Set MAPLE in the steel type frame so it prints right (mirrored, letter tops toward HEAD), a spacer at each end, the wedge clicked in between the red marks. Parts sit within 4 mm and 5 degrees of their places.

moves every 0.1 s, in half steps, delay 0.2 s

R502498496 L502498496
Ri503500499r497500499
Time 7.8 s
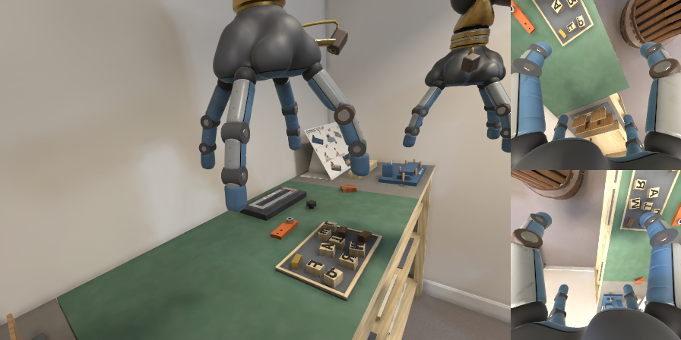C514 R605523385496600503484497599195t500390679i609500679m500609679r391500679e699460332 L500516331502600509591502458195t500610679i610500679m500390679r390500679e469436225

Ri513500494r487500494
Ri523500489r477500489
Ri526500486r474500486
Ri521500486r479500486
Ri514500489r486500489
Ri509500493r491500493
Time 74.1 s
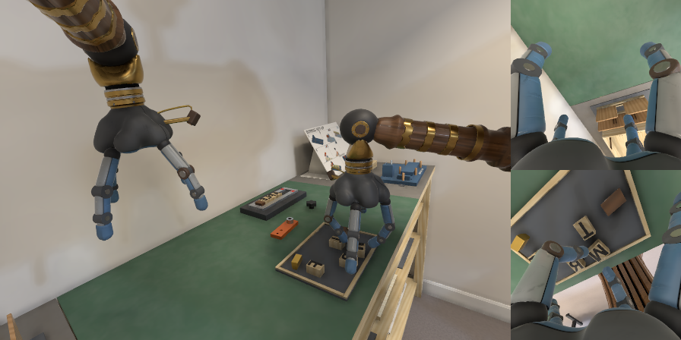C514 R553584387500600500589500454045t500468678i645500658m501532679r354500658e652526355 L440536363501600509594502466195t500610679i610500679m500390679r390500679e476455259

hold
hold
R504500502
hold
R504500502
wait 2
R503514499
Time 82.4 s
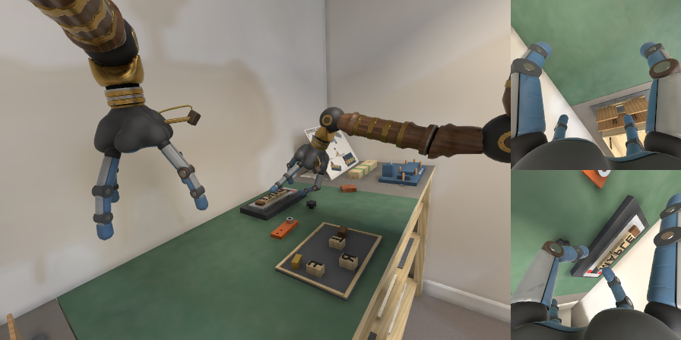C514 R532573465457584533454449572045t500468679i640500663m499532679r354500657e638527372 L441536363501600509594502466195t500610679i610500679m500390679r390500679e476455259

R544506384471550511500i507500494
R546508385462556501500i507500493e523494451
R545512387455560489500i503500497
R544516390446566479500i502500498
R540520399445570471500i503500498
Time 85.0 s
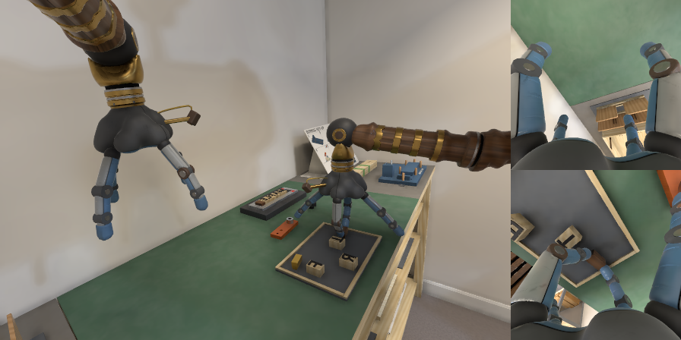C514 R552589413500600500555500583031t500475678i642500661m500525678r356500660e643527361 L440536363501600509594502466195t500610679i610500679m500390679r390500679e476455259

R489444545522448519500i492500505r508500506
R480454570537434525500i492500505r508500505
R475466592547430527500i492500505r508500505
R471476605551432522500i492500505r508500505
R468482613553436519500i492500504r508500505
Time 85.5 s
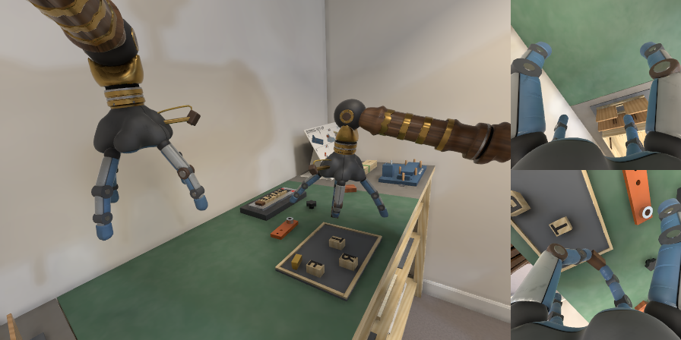C514 R548575426481597517518486597030t500475677i630500669m500525678r370500669e648526357 L441536363501600509594502466195t500610679i610500679m500390679r390500679e476455259

R465488614546442509500i492500504r509500505
R465492616539448500500i493500504r508500504
R463494619529452493500
R463498619517454486500i496500502r504500502
R464500613507460479500
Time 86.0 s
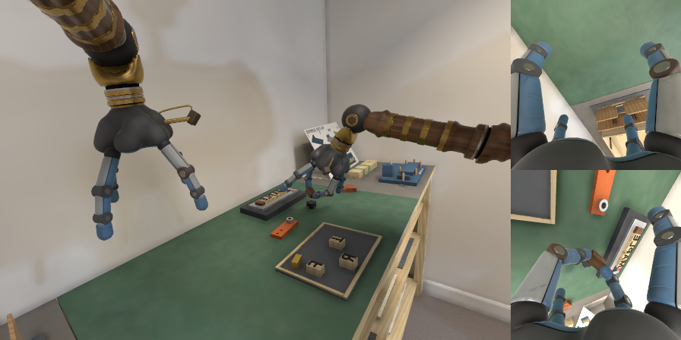C514 R538571454459584536472451582030t500475677i619500675m500525678r381500675e646526362 L441536363501600509594502466195t500610679i610500679m500390679r390500679e476455259

R466500603497468477500
R469500591486478477500
R475502583479488478500
R479504574477494479500
R478506565477496479500
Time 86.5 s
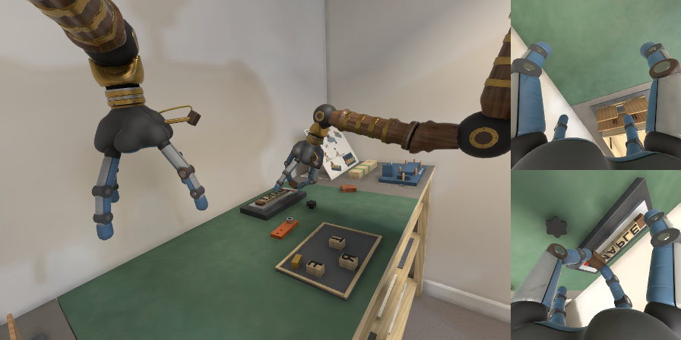C514 R527573486466591522435460565030t500475677i615500677m500525678r384500677e620521397 L440536363501600509594502466195t500610679i610500679m500390679r390500679e476455259

R479508558477498479500
R483514549479500482500
R488518538485500485500
R495524522491500492500
R499526506
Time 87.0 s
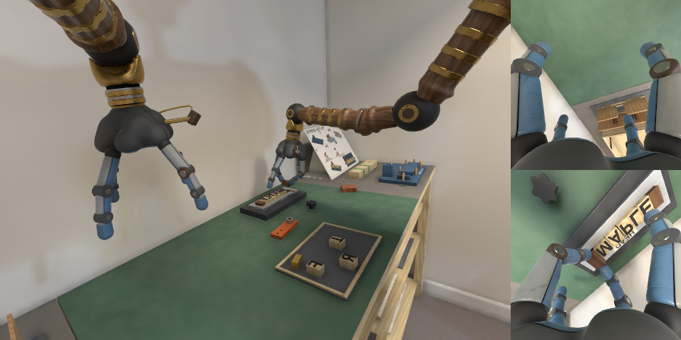C514 R523576500482598502429485569030t500475677i615500677m500525678r384500677e604508419 L441536363501600509594502466195t500610679i610500679m500390679r390500679e476455259

R503518497
hold
hold
hold
hold
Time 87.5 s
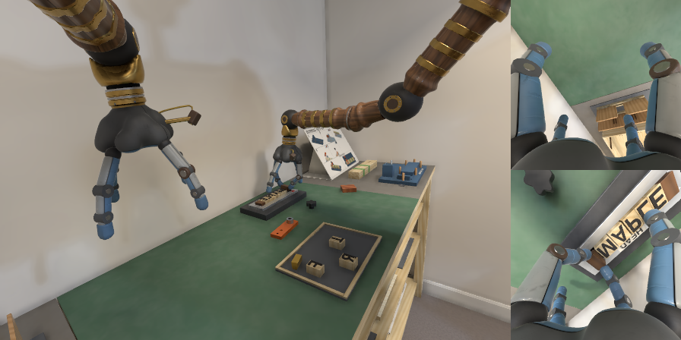C514 R522582503486599497428491569030t500475677i615500677m500525678r384500677e600503425 L441536363501600509594502466195t500610679i610500679m500390679r390500679e476455258

hold
hold
R502496496
hold
hold
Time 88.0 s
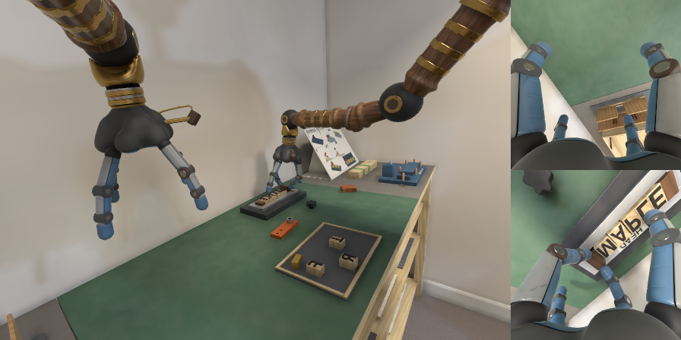C514 R522582503486599498428491569030t500475677i615500677m500525678r384500677e600503425 L441536363501600509594502466195t500610679i610500679m500390679r390500679e476455258

hold
R501500498
R503502499
R503502499
R503502499
R503502497
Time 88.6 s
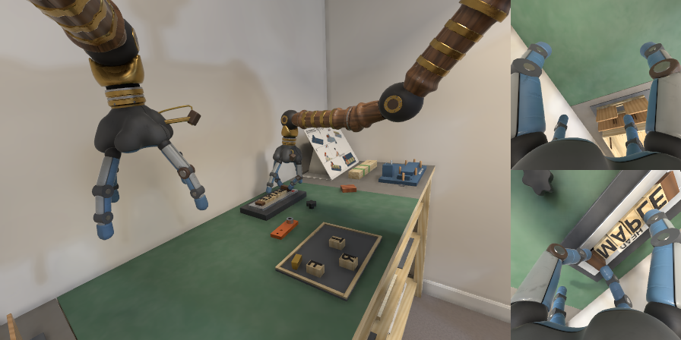C514 R522582503486599498428491569030t500475677i615500677m500525678r384500677e600503425 L441536363501600509594502466195t500610679i610500679m500390679r390500679e476455258

R504502495
R502502495499498497500
R499504497494498493500
R496506498491498490500
R495504496492498492500
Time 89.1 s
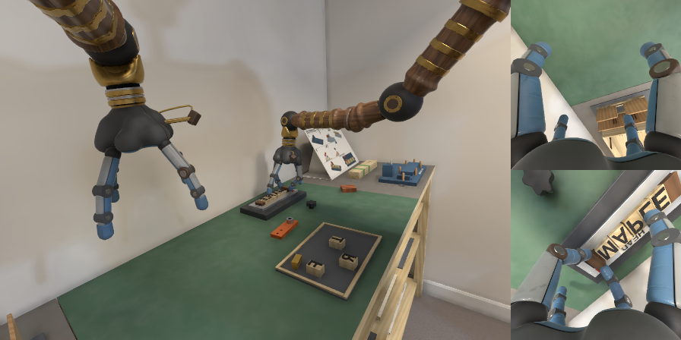C514 R522584503488599496428494569030t500475677i615500677m500525678r384500677e598501426 L441536363501600509594502466195t500610679i610500679m500390679r390500679e476455258

R497500497495500496500
R500498496
R500496496
hold
hold
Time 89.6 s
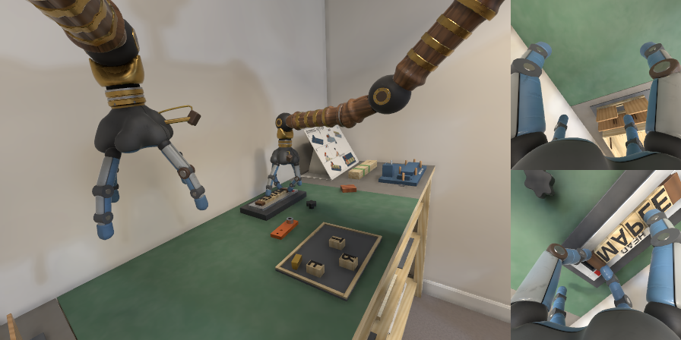C514 R521585502492599492427500569030t500475677i615500677m500525678r384500677e594497429 L441536363501600509594502466195t500610679i610500679m500390679r390500679e476455258

hold
Rt500507497m500489495
R503496499t500501500m500499500
R504496500t500499500m500501500
Rt500499500m500501500
Rt500498499m500501499
R502496496t500498499m500502499
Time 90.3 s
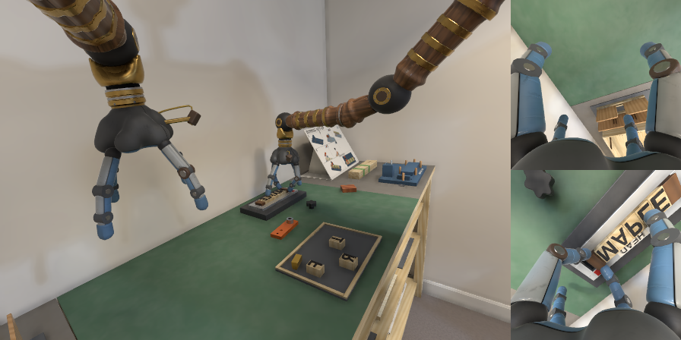C514 R521584502492599492427500569033t500474678i615500677m500527679r384500677e594497430 L441536363501600509594502466195t500610679i610500679m500390679r390500679e476455258

R502486496t500497499m500503499
R502474496502500501500t500498500i506500497m500503500r494500497
R501468483506500507500t500497501i516500491m500503501r483500491
R500468465510500513500i517500491m500503501r477500486
R502474446514500517500t500498501i517500490r482500488e550560437
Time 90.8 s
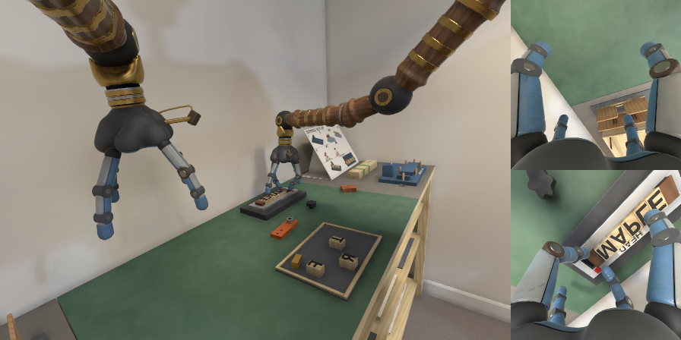C514 R521582502492599493427499569040t500470677i616500677m500529677r384500677e595498429 L441536363501600509594502466195t500610679i610500679m500390679r390500679e476455258

R500480435517502521500i513500491r486500490
R502488426518502523500t500499501i512500491r491500493
R499490419519500526500i509500493
R498492410521502527500r498500498
R497494398521502527500i502500498r499500499
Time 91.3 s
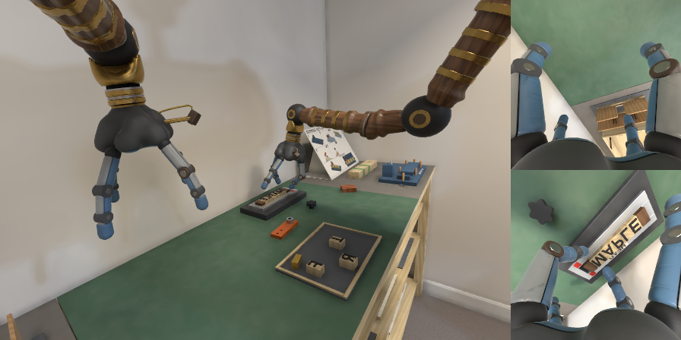C514 R520575486473596508430475567045t500468679i642500661m500532678r356500659e614518403 L441536363501600509594502466195t500610679i610500679m500390679r390500679e476455259

R496496385521502527500
R496496374518502523500
R494498369514500517500i503500497
R492500368509506510500
R491502367498514505500
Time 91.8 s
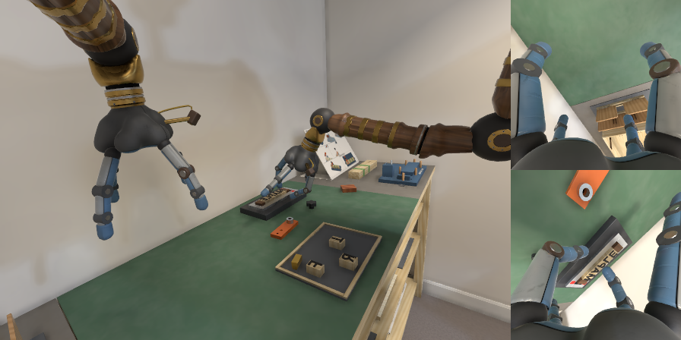C514 R518573460454586525440450562045t500467679i643500660m500532678r354500658e632526378 L441536363501600509594502466195t500610679i610500679m500390679r390500679e476455259

R490502369484526502500
R491504372473538497500
R491506376466548494500
R491508387461554489500
R491508396459558484500
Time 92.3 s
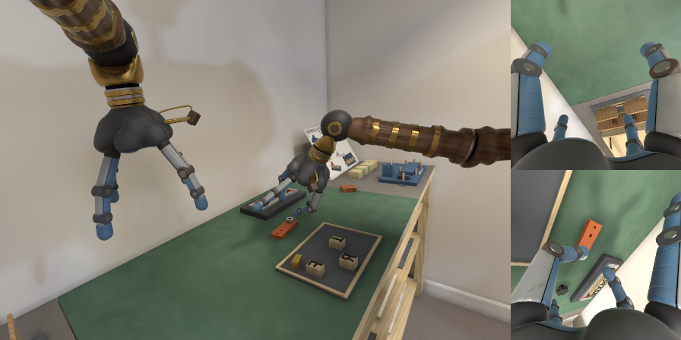C514 R515573424457586527455453576045t500467679i643500660m500532678r354500658e642527366 L441536363501600509594502466195t500610679i610500679m500390679r390500679e476455259

R492510405461562479500
R493512412462564477500
R493516421465566476500
R494522430469568476500
R495526446477564479500
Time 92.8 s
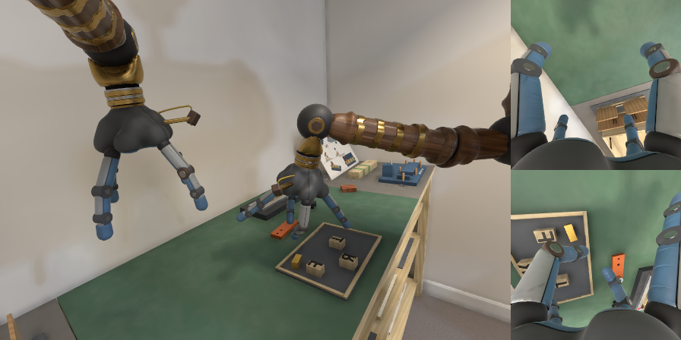C514 R513577393485598511510490599045t500467679i643500660m500532678r354500658e625525375 L440536363501600509594502466195t500610679i610500679m500390679r390500679e476455259

R498526469486546487500
R501522487493526495500
R503512499496510498500
hold
hold
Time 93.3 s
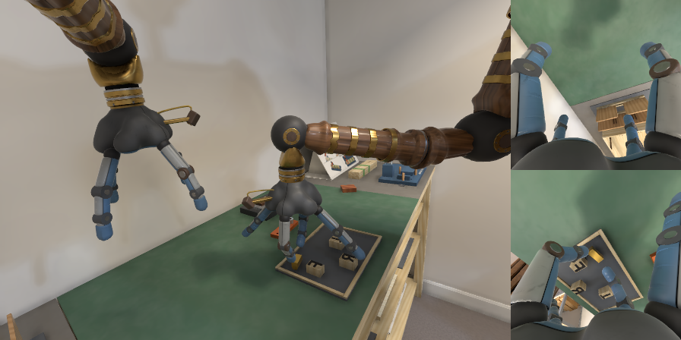C514 R512584382500600501550499587045t500467679i643500660m500532678r354500658e617524378 L440536363501600509594502466195t500610679i610500679m500390679r390500679e476455259

hold
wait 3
R504498502
hold
hold
R504518502500498500500
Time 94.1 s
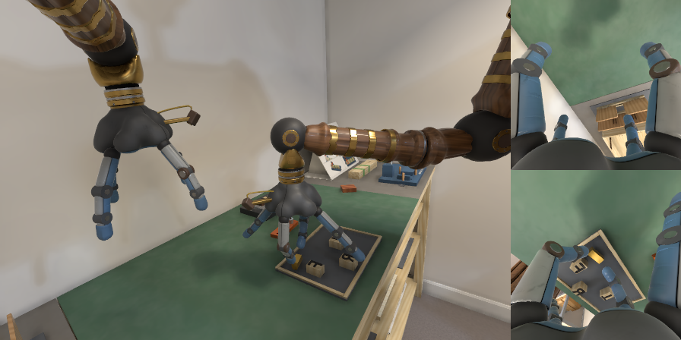C514 R512584382500600500550500587045t500467679i643500660m500532678r354500658e617523378 L440536363501600509594502466195t500610679i610500679m500390679r390500679e476455259

R504532500500496500500t500503500i503500497m500498501
R504528500t500503499i502500498m500498499
R502512501t500507497i499500500m500491496r504500504
R502504501t500504500i503500497m500496500r500500499
Rt500503501r499500499
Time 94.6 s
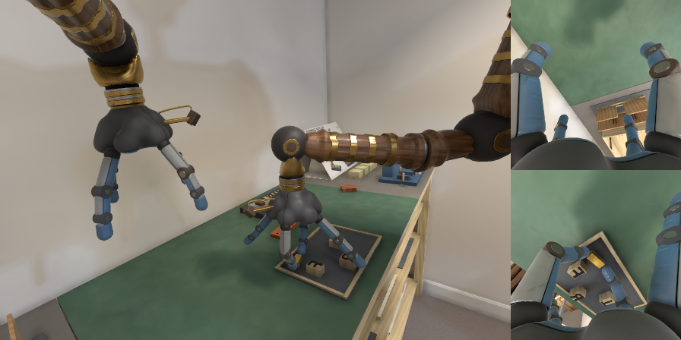C514 R513590383500600500549500587041t500470678i642500661m500530678r354500658e617524378 L440536363501600509594502466195t500610679i610500679m500390679r390500679e476455259

Rt500498501m500503502
Rt500504497i503500497m500494496r502500502
Rt500512494i499500501m500482491r507500506
Rt500516493i495500504m500479490r508500506
Rt500514494i493500505r508500506
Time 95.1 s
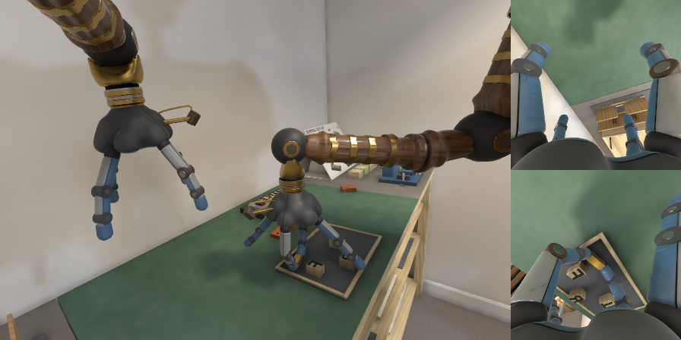C514 R513590382500600500549500587033t500474678i640500662m500526677r355500659e617524378 L440536363501600509594502466195t500610679i610500679m500390679r390500679e476455259

R503494499i493500505r508500506
R504474500i493500505r508500505
R504452506501494503500i492500505r508500505
R504444526507466510500r508500505
R510450548515438515500r508500505
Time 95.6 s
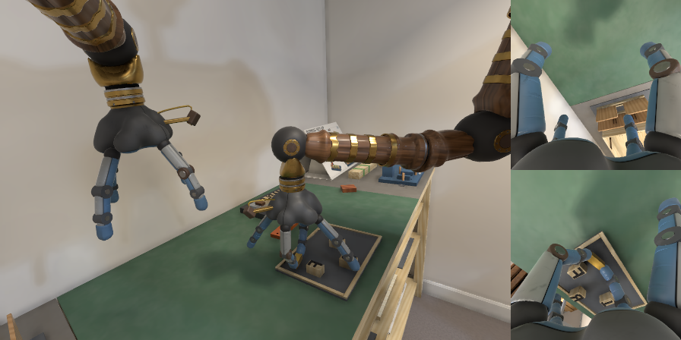C514 R513586383500600500548500588030t500475678i631500670m500525677r369500668e618524378 L440536363501600509594502466195t500610679i610500679m500390679r390500679e476455259

R513462565524430519500i495500502r508500505
R514472578530432522500i495500502r509500504
R514478587534434522500i495500503r507500503
R515484596537438521500i494500503r505500502
R516486603538442519500
